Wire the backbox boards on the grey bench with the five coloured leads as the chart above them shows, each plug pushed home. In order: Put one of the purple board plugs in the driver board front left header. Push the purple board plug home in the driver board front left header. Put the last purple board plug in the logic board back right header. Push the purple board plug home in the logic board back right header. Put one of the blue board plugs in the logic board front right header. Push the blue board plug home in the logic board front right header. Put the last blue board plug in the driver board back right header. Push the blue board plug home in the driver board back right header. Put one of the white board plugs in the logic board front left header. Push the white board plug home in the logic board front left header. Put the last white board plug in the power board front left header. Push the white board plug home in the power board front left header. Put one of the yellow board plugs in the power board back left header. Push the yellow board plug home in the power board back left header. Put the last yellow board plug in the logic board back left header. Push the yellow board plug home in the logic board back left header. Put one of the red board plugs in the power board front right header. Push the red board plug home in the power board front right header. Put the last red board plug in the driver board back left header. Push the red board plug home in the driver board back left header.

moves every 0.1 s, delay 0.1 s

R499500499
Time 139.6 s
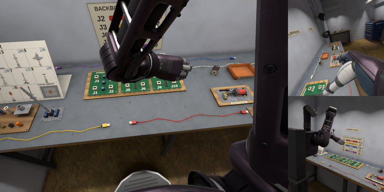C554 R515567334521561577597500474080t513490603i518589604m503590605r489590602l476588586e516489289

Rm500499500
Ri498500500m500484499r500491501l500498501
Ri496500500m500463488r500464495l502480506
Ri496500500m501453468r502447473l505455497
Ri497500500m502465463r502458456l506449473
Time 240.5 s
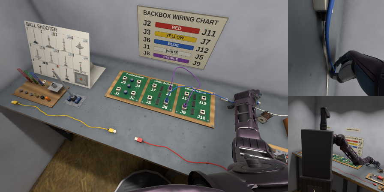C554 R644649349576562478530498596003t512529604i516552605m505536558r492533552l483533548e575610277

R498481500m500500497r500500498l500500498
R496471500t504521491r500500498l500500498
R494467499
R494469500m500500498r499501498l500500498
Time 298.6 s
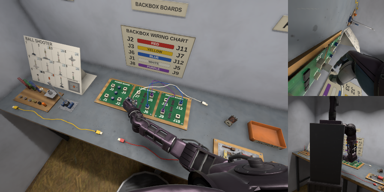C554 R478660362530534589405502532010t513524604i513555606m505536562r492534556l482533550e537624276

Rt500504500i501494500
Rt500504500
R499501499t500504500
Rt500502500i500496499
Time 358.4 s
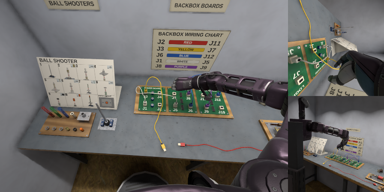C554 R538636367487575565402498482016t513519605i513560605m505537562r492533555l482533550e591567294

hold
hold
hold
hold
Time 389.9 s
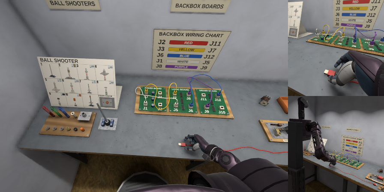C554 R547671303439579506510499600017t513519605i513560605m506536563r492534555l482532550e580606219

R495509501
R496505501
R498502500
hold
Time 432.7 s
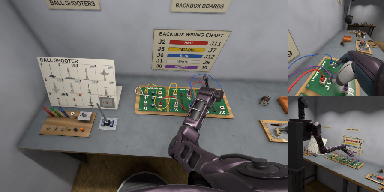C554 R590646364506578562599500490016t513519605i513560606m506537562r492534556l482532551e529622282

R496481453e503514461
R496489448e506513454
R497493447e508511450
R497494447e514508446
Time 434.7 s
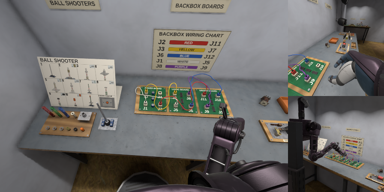C554 R587634319506578562599500490016t513519605i513560606m506537562r492534556l482532550e537629237

R499500500
done
